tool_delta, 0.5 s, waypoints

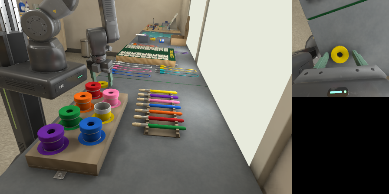R -191 361 839, 5 98 17, 96 0 -30, 78. Camera 382, 3 46 89, 100 -7 0

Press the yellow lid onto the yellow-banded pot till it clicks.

R499500505500500500465
